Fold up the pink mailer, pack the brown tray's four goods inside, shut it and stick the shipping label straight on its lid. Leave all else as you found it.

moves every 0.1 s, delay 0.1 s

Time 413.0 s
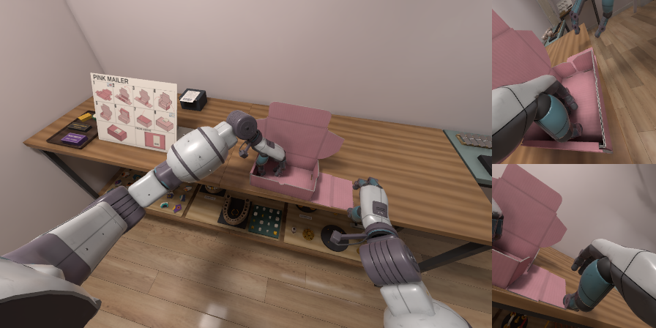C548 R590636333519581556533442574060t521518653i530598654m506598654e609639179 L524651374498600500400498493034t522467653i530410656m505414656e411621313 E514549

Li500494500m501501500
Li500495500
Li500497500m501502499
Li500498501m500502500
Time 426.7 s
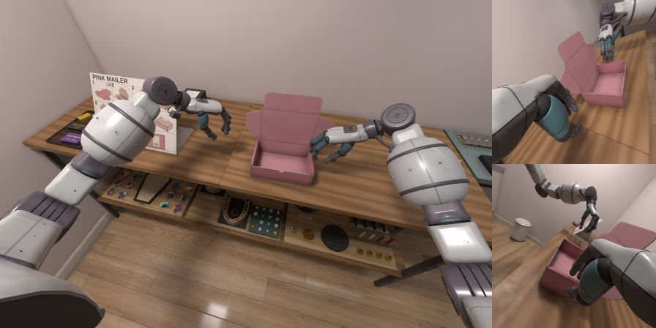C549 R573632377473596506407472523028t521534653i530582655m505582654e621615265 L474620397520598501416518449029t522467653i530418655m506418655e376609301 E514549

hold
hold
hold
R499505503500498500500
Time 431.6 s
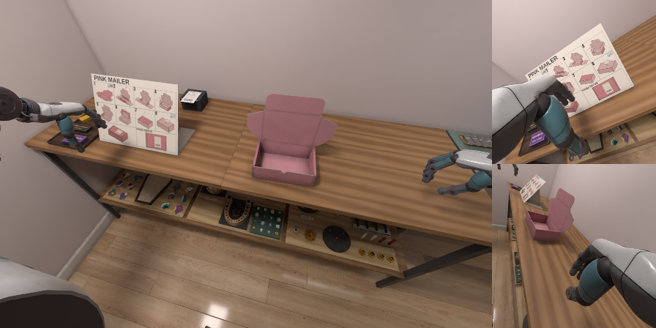C549 R648620338483598510449482584028t521534653i530582655m506582655e653599206 L360612384501600509484509402100t521502653i530382655m506382655e341593246 E514549

B509527500
B510530500
B510532500
B510535500
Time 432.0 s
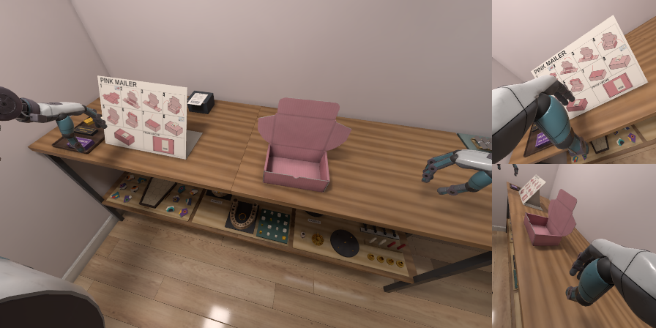C549 R648620338483598510449482584028t521534653i530582655m506582655e654599206 L360612384502600509484509402100t521502653i530382655m506382655e342593245 E514549

B511536500
B512537500
B512536500
B511535500
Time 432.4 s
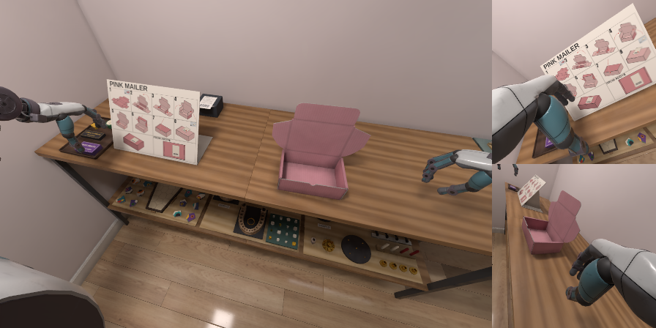C549 R648619338484598510449482584028t521534653i530582655m506582655e655599206 L360612384502600509484509402100t521502653i530382655m506382655e343593245 E514549

B510533500
B509530500
L500499499 B508527500
B507523500
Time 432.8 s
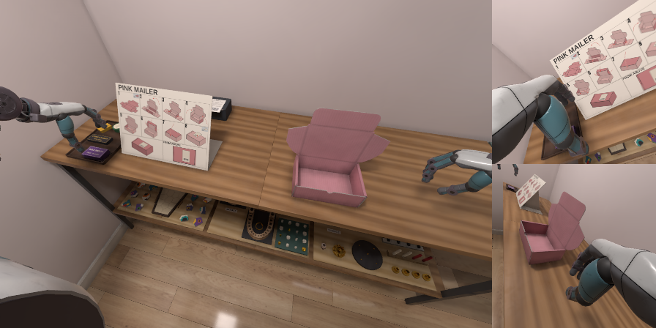C549 R648619338484598510449483584028t521534653i530582655m506582655e655599206 L360613384502600509484509402100t521502653i530382655m506382655e342593245 E514549

B506518499
B504512499
B502507500
hold
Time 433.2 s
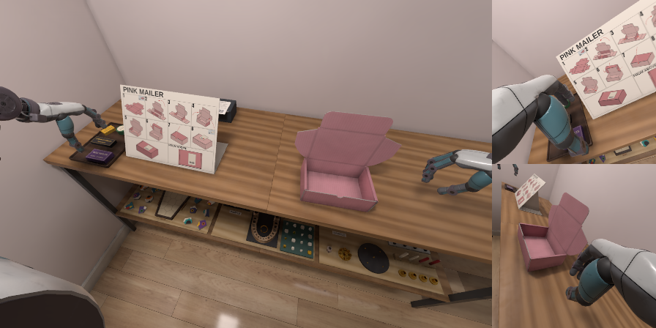C549 R648619338484598510449483584028t521534653i530582655m506582655e654599206 L360613383502600508484509402100t521502653i530382655m506382655e342593245 E514549

hold
hold
hold
hold
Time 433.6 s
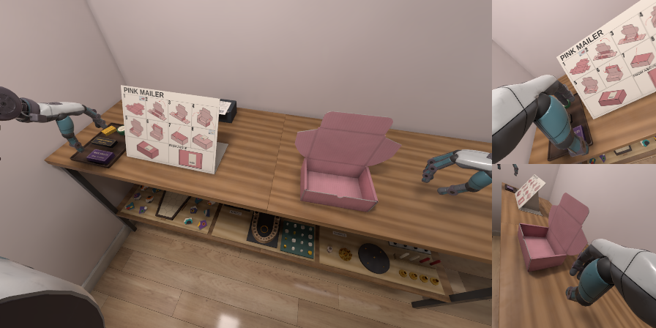C549 R648620338483598510449482584028t521534653i530582655m506582655e653599207 L360612384502600509484509402100t521502653i530382655m506382655e340593246 E514549

hold
hold
hold
hold
R501500499
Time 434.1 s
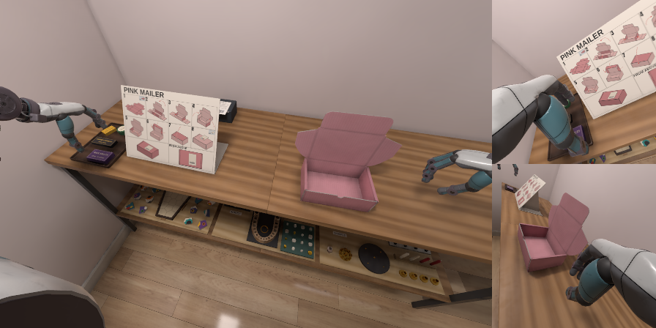C549 R648620338483598510449483584028t521534653i530582655m506582655e653599207 L360612384502600509484509402100t521502653i530382655m506382655e341593246 E514549

R502500498 B501502500
R504500496 B503505500
R505500494 B504507500
R506500494 B505509501
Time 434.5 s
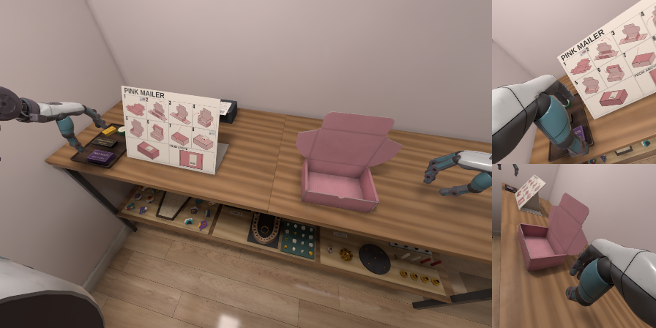C548 R649620337483598511449482584028t521534653i530582655m506582655e653599206 L360612384502600509484509402100t521502653i530382655m506382655e341593246 E514549

R508500492 B506510501
R510500490 B507511500
R511500489 B507512500
R511501489 B507513501
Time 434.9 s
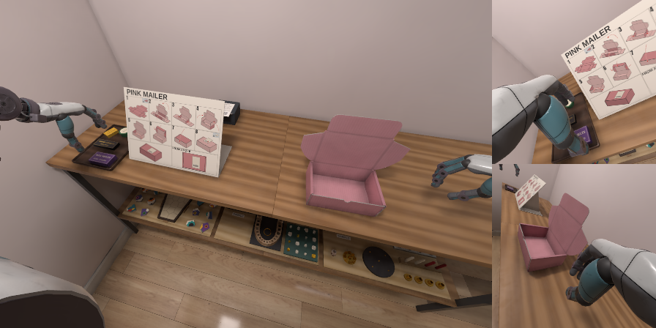C549 R653620333483598511449482584028t521534653i530582655m506582655e654598202 L360612384502600509484509402100t521502653i530382655m506382655e341593245 E514549

R511500489 B508513501
R511500488 B508514500
R512500489 B508514500
R511501489 B508513501
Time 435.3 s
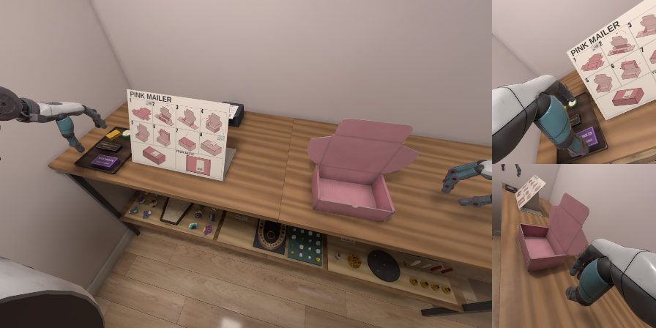C549 R658620328483598511449482584028t521534653i530582655m506582655e655597198 L360612384502600509484509402100t521502653i530382655m506382655e341593245 E514549

R510500490 B507511501
R510501491 B506510500
R509500491 B505509500
R507499493500501500500 B505508500
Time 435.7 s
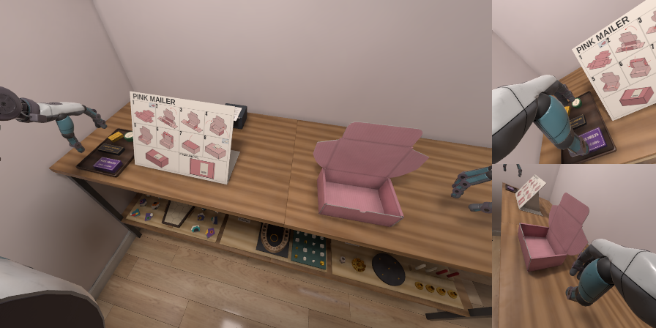C549 R662620324483598511449482584028t521534653i530582655m506582655e655596195 L360613384502600509484509402100t521502653i530382655m506382655e341593246 E514549

R504500495 B504506501
R503501497 B502504500
R502500498
hold
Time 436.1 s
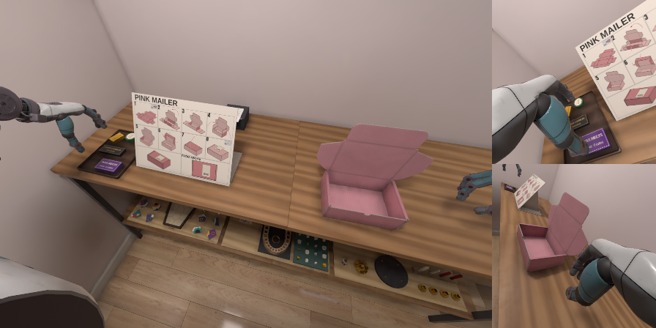C549 R664620322484598511450482585028t521534653i530582655m506582655e655596193 L360613383502600509484509402100t521502653i530382655m506382655e341593246 E514549

hold
hold
hold
Li500499499
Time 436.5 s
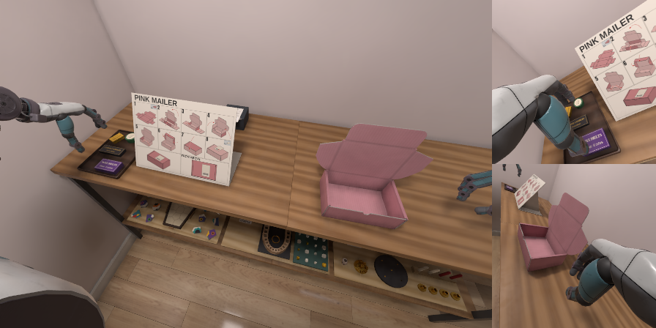C549 R664620322484598511450482585028t521534653i530582655m506582655e654595193 L360612384502600509484509402100t521502653i530382655m506382655e341593246 E514549

Lt500501500i499498499m500503499
Lt500504500i497495500m500525494
Lt500507499i494492499m501548476
Lt500509499i493492499m502551454
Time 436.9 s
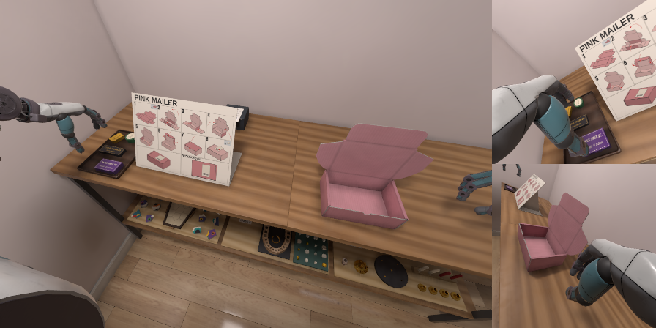C549 R664620322484598511450482585028t521534653i530582655m506582655e654595193 L360612384502600509484509402096t521505653i528378655m506400651e341593246 E514549

Lt500508499i495494498m502534453
Lm502514471
Lm501504489
Lm501502492
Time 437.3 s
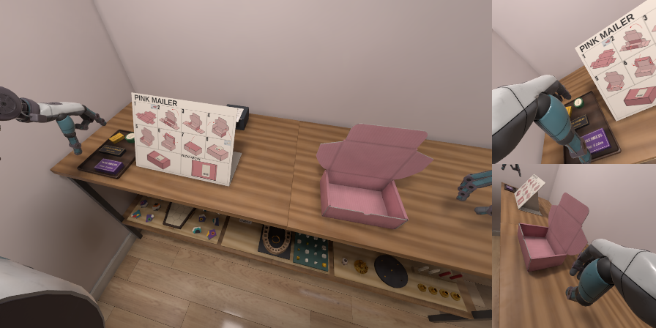C549 R664620322484598511450482585028t521534653i530582655m506582655e654595193 L360612384502600509484509402086t521514652i522371653m508445600e341593246 E514549

Lm500501494
hold
hold
hold
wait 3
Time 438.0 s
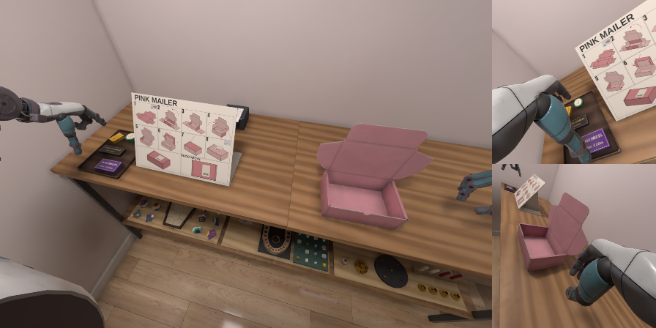C549 R664620322484598511450482585028t521534653i530582655m506582655e654595193 L360612384502600509484509402086t521514652i522370652m508446593e341593246 E514549

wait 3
L489514518498502500500t500497501i499505502
L478528535496505501500t500494502i499511502
L473534542496506501500t500491502i500514502
L476533540497505501500t500490500i500513500e495469536
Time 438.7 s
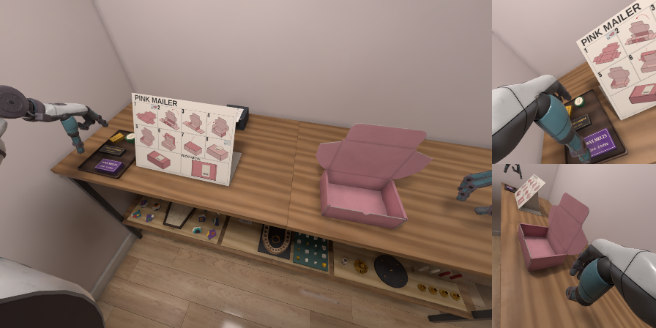C548 R664620322484598511450482585028t521534653i530582655m506582655e654595194 L356618391502600505481505402080t521511653i521376654m508446593e339589253 E514549

L479532532498504501500t500490500i500510500e497472531
L483531523499503501500t500491499i500504500
L489527515500502501500t500491500i500504500
L494520510500501501500t500499500i500502500e511517512
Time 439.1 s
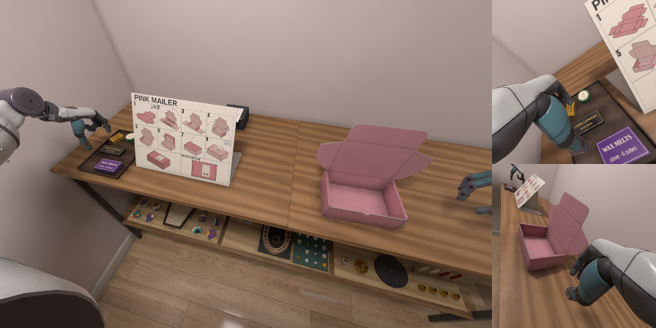C549 R664619322484598510450483585028t521534653i530582655m506582655e654595193 L346632404501600500474500403059t521498653i521390655m508446593e339579267 E514549

L497510506t500491501i501513500m500500498e508513506
L499505502t500499500i500501500m500500499
Lt500497500i500499500
Lm500500501
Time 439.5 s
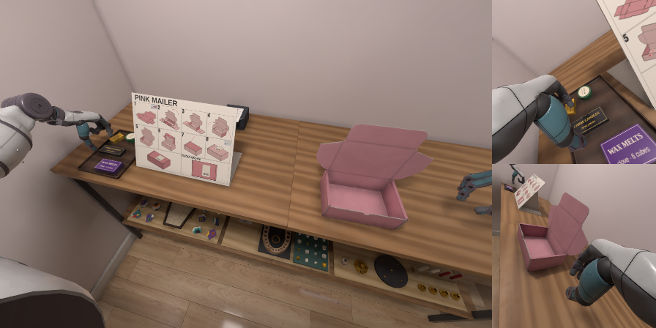C549 R664620322484598511450482585028t521534653i530582655m506582655e654596193 L345638407500600500473500404048t521490654i522399655m508446592e342584270 E514549

hold
Lt500499500
hold
L500499501
hold
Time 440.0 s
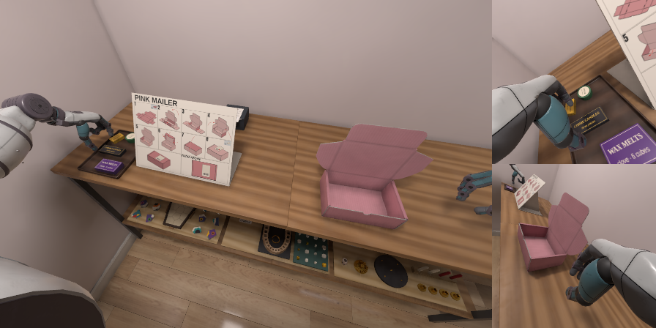C549 R664620322484598511450482585028t521534653i530582655m506582655e654596193 L345638407500600500473500404050t521490654i521395655m508446593e342584270 E514549

hold
hold
L506523499t500499500i500502500
L511542497500499500500t500496500i500505500
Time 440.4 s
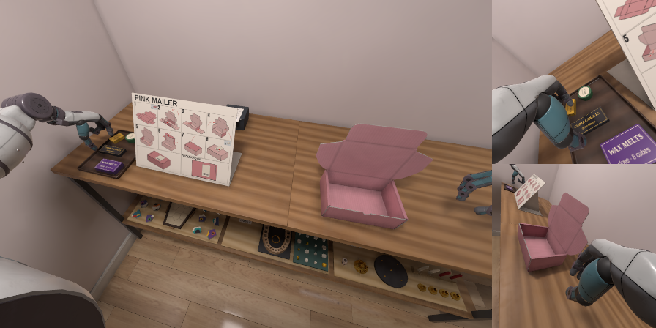C549 R664620322484598511450482585028t521534653i530582655m506582655e654596194 L345638407500600500473500404050t521490654i521395655m508446593e342584271 E514549

L509540497t500492500i500509500
L502519500t500490500i500510500
L500507500t500490500i501510500
Lt500490500i501510500
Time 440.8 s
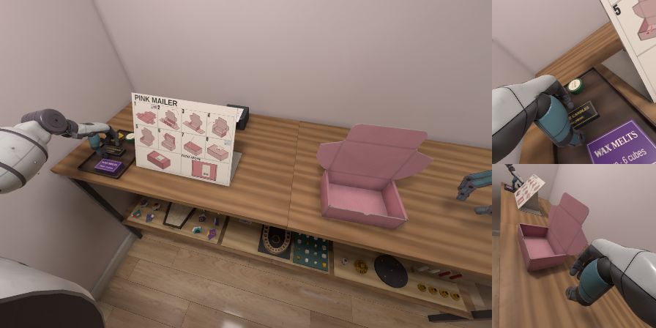C549 R664620322484598511450482585028t521534653i530582655m506582655e654596193 L348652407500600500474500403037t521482654i521405655m508446593e345591270 E514549

Lt500490500i501511500
Lt500490500i500506500
Lt500490500i500506500
Lt500498499i500504499
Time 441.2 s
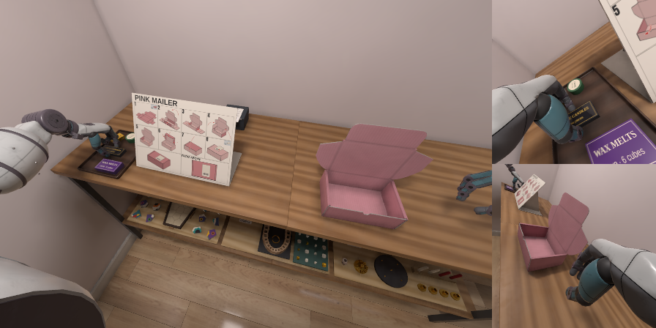C549 R664620322484598511450482585028t521534653i530582655m506582655e654596194 L348652407500600500474500403023t521473654i522414655m508446593e345591270 E514549

Lt501495498i501509498m500500497
Lt501490497i502513497m500501496
Lm500500496
Lt501487498i502513498m500500496
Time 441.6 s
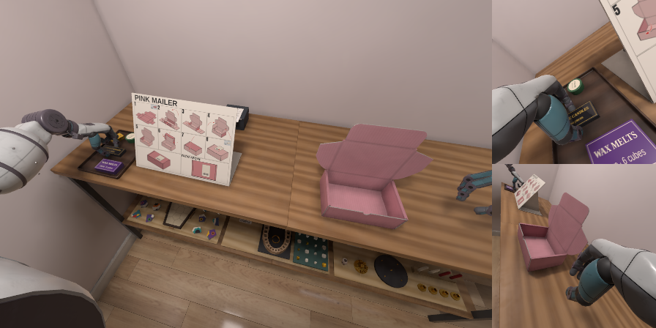C549 R664620322484598511450482585028t521534653i530582655m506582655e654596193 L348652407500600500474500403022t521473653i523415655m509446590e345591270 E514549

Li502513497m500500496
Lt501488498m500500496
hold
L500497499m500500496
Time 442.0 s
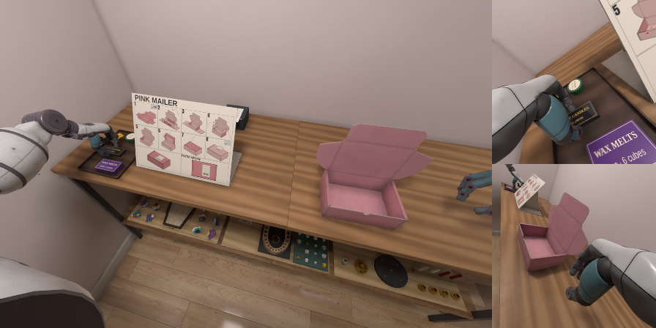C549 R664620322484598511450482585028t521534653i530582655m506582655e654596194 L348652407500600501474501403022t521473653i523416655m509446585e345591270 E514549

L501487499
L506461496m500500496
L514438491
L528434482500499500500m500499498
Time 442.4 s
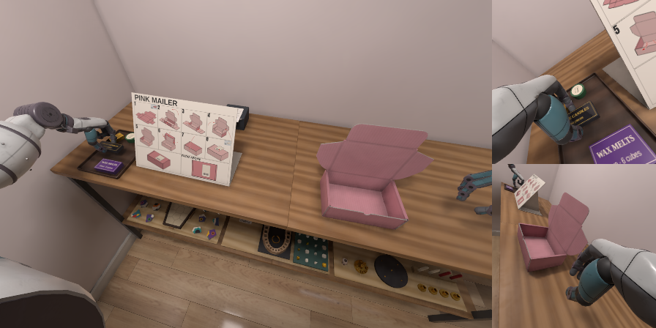C549 R664620322484598511450482585028t521534653i530582655m506582655e655596193 L350641405500600500474500403022t521473653i523416655m509446580e343588268 E514549

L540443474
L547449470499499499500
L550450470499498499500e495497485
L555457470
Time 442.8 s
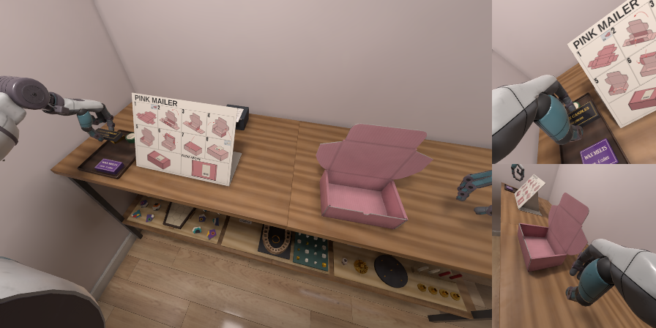C549 R664620322483598511450482585028t521534653i530582655m506582655e654596194 L366616395500600501476501403022t521473653i523416655m509445579e337577261 E514549

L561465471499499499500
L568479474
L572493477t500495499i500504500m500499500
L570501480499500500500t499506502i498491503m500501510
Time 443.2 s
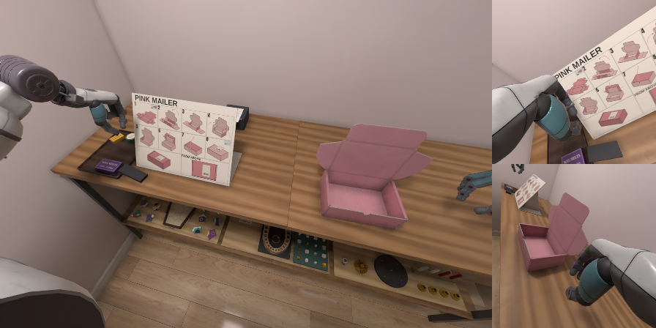C549 R664620322484598511450482585028t521534653i530582655m506582655e654596194 L393604383500600501478501402005t522461651i525428652m509445579e336577258 E514549

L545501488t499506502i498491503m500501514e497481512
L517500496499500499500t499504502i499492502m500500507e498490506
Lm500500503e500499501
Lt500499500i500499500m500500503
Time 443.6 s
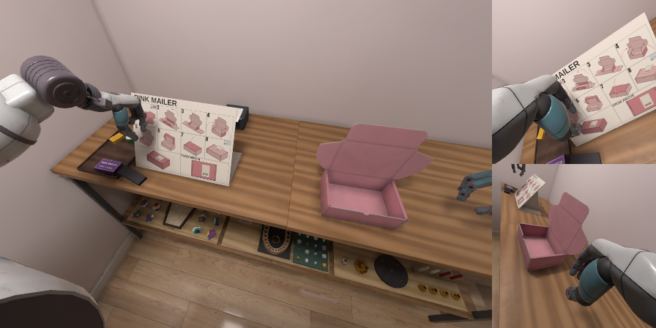C549 R664620322484598510450483585028t521534653i530582655m506582655e654595193 L409604378499600500478500402013t521466653i523419655m509446590e335570263 E514549

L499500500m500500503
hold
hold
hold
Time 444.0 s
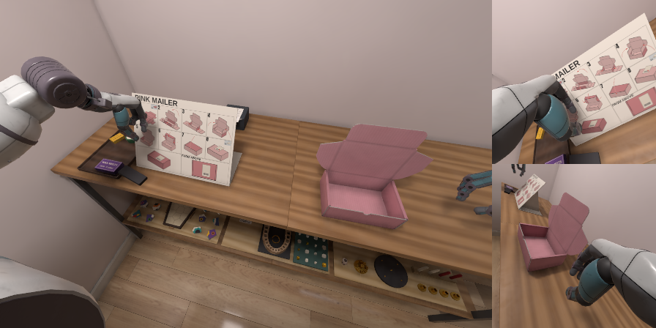C549 R664620322484598511450482585028t521534653i530582655m506582655e654596193 L409604379500600500478500402013t521465653i523418655m509446593e335571263 E514549

hold
L491511496501503502500t500502500i500499500
L482521492501505504500t500505500i499495500
L478526489501506504500t500509500i499492500
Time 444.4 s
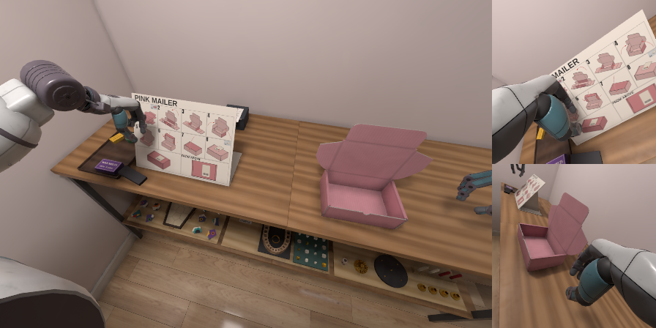C549 R664620322484598511450482585028t521534653i530582655m506582655e654596193 L406607377498600500475500403014t521466653i523418655m509446593e335573261 E514549

L478524490502506504500t500510500i498490500
L478526490502506505500t500511500i499489500
L479525491502506505500t500511500i499489500
L479525490501506505500t500511500i500489499
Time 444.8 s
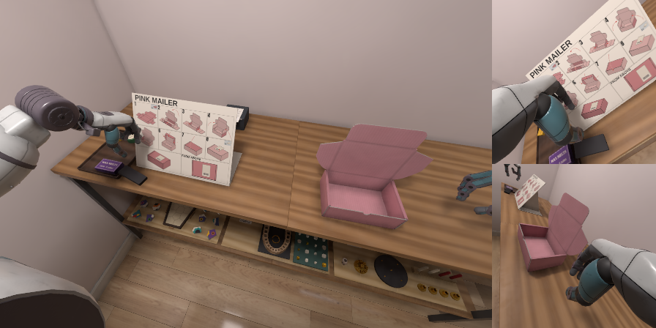C549 R664620322484598511450482585028t521534653i530582655m506582655e654596194 L397618373492600504467501406033t521478653i521405655m509446593e337584251 E514549

L479526490501506505500t500508500
L480527491501506505500
L483528492502506504500i500499500
L488527495501504503500
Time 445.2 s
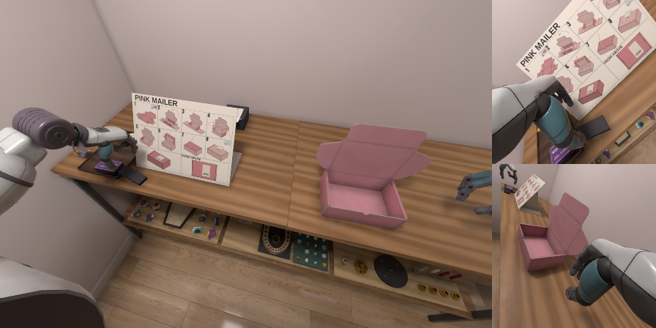C549 R664620322483598511450482585028t521534653i530582655m506582655e654596194 L388629370486599507458500409047t521488653i521396654m509446593e338589241 E514549

L494524497
L497517499
L498512499
hold
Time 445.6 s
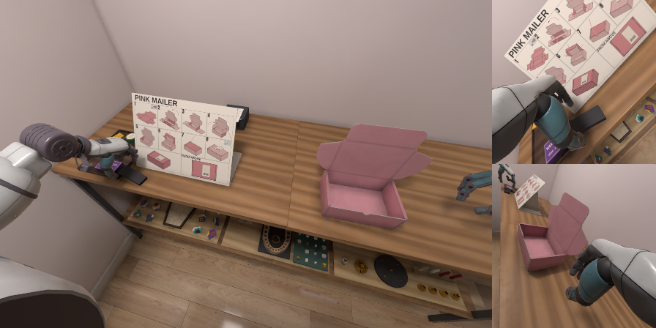C549 R664620322484598511450482585028t521534653i530582655m506582655e654596193 L385638368484598507456500410047t521488653i521396654m509446593e340593237 E514549

hold
hold
hold
L500512501t500498500i500502500
L500523502t500494500i500506500
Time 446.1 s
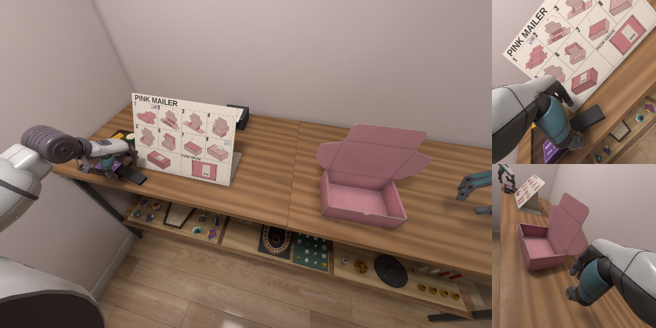C549 R664620322484598511450482585028t521534653i530582655m506582655e654596194 L385639368484598507456500410047t521488653i521396654m509446593e340593236 E514549

L500526502t500491500i500509500
L500521503t500489500i500510500
L501516502t500489500i501510500
L502511502t500490500i501511500
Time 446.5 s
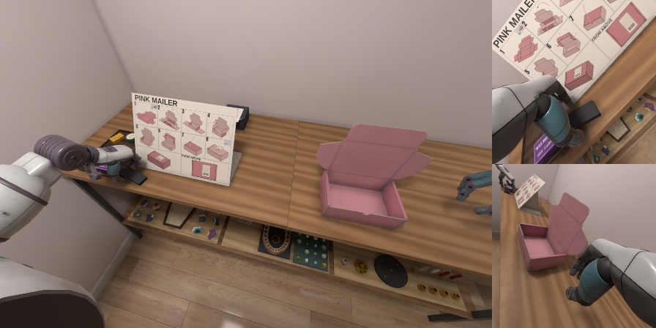C549 R664620322484598511450482585028t521534653i530582655m506582655e654596193 L385649369484598507456499410034t521480653i521405654m509446593e341596237 E514549

Lt500491500i501511501
L500502501t500491500i500504500
L500501501t501498499
Lt501493498i501507498m500500496
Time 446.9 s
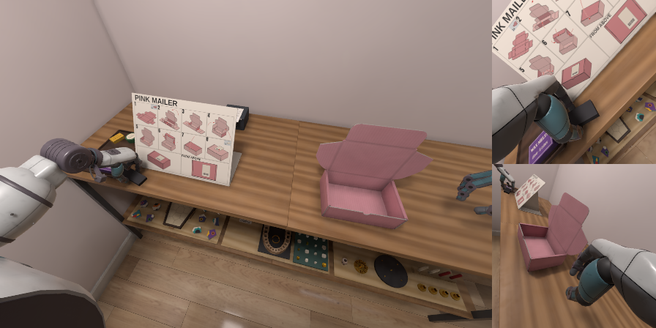C549 R664620322484598511450482585028t521534653i530582655m506582655e654596194 L385651370484598508456500410022t521472654i522413656m509446593e342597237 E514549

Lt502490497i502512497
Lm500500496
Lt501486497i502513497m500500496
Lm500500496
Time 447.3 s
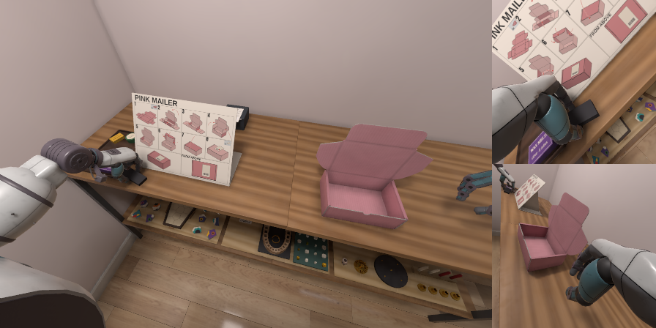C549 R664620322484598511450482585028t521534653i530582655m506582655e654596193 L385651370484598507456500410021t521472653i523414654m509446589e342597237 E514549

Lm500500496
Lm500500496
L500499500
L500494500m500500496
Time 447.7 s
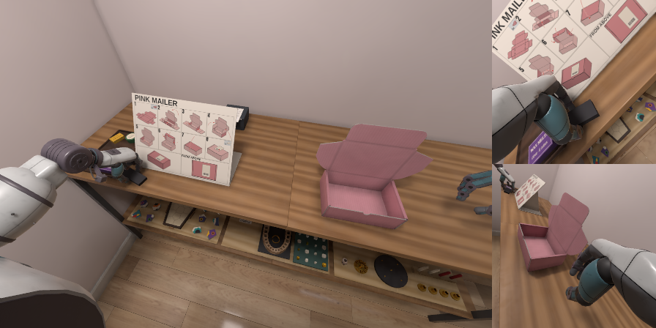C549 R664620322484598511450482585028t521534653i530582655m506582655e654596194 L385651370484598507456500410021t521471653i523414654m509446583e342597237 E514549

L501485501
L505465502
L512447503500499499500m500499498
L525441507499497498500
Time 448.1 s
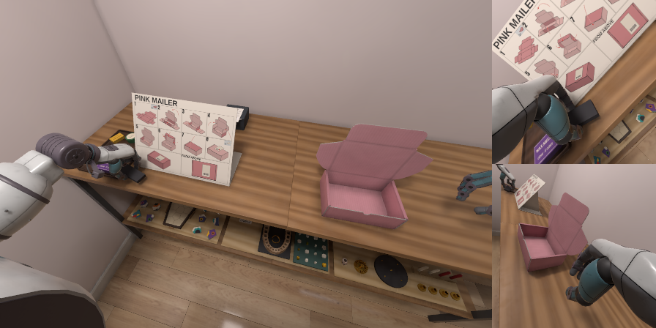C549 R664620322484598511450482585028t521534653i530582655m506582655e654596193 L386644370484598508456500410021t521471653i523414654m509446580e341594238 E514549

L537447511498495496500e493476536
L544452514498494496500
L545457514498494496500
L538465510499495496500
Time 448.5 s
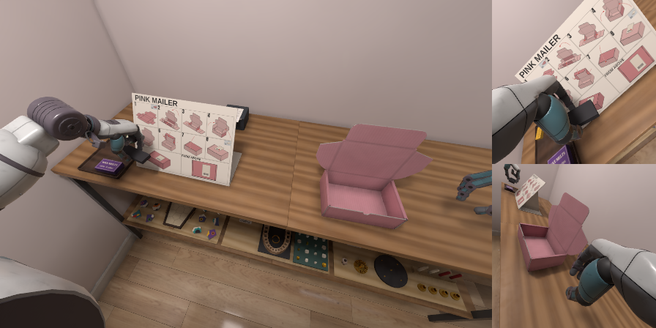C549 R664620322484598511450483585028t521534653i530582655m506582655e654596194 L400621374488599505462500407022t521471653i523414654m509445578e338585252 E514549

L529474507499496497500
L525479505500497497500e497470523
L525479505500497497500e498470522
L529485501499497497500e505493522
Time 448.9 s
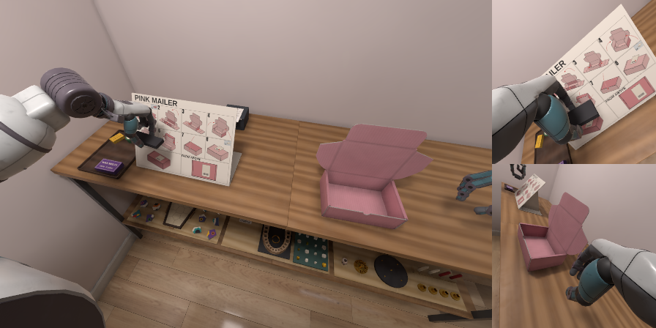C549 R664620322484598510450483585028t521534653i530582655m506582655e654596194 L415609378492600503468500405022t521471653i523414654m509444578e336571266 E514549

L534490497e516527522
L537494495500499499500e521538523
L543494493500499499500e523535526
L553500487499498499500t502487498
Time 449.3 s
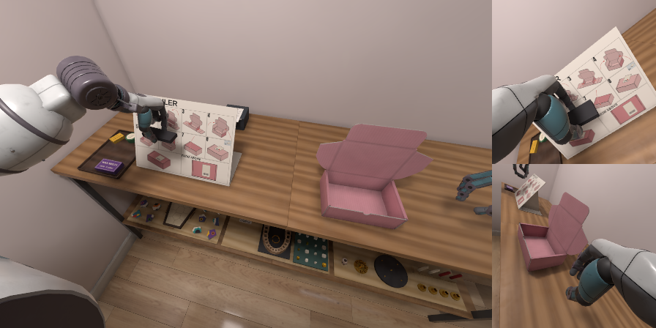C549 R664620322484598511450483585028t521534653i530582655m506582655e654596194 L428603377494600502472500404022t521471653i523414654m509444578e341577275 E514549

L562502483499498499500
L565502482500499499500
L565503482500499499500
L564503482499499499500
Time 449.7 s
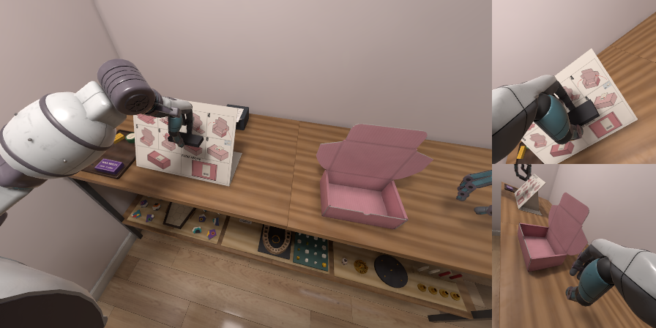C549 R664620322484598510450483585028t521534653i530582655m506582655e654595193 L453604371496600502474500403022t522471653i523414654m509444578e356592291 E514549

L564502482499499499500
L564503483499499499500
L564503482499499499500
L564503481500498499500
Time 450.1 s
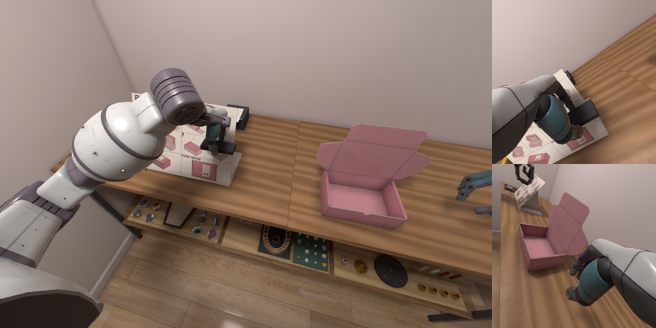C549 R664620322484598510450483585028t521534653i530582655m506582655e654595194 L481605363498600501476500403022t522471653i523414654m509444578e380606306 E514549

L564502481500498499500e558510529
L564502481499499499500e548491534
L563504483499499499500e542478537
L563508486e549487529
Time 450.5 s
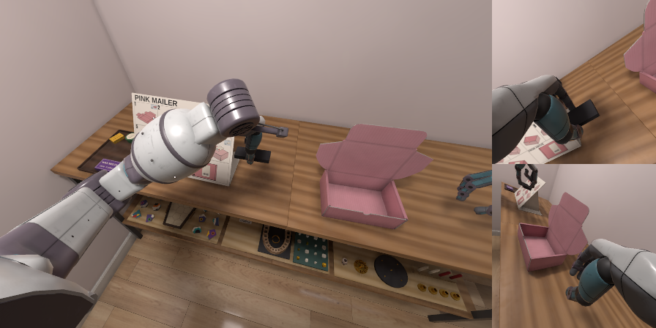C549 R664620322484598510450483585028t521534653i530582655m506582655e654596194 L508606355499600500479500402022t522471653i523414654m509444578e404609320 E514549

L563511488e557502517
L564513489500500499500e560509509
L564514490e559508505
L564515491e558507502
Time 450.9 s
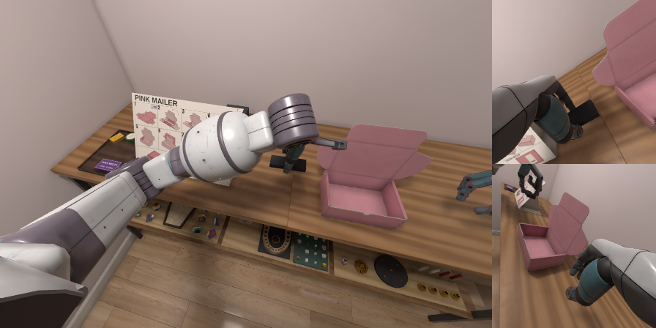C549 R664620322484598510450483585028t521534653i530582655m506582655e654596193 L536610350499600500480499402022t522471653i523414654m509444578e428607330 E514549

L563514491e557504499
L563515491e551488507
L564515491e545466519
L564514492e543452524
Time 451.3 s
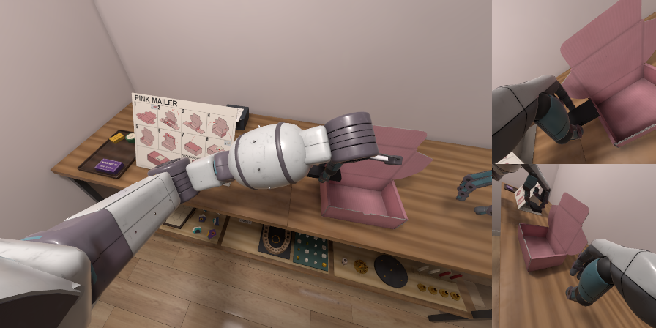C549 R664620322484598510450483585028t521534653i530582655m506582655e654595194 L564616346499600499480499402022t522471653i523414654m509444578e453607332 E514549

L563515492e547459515
L562515492e552480499
L556524492e547500487
L545537494e535508484
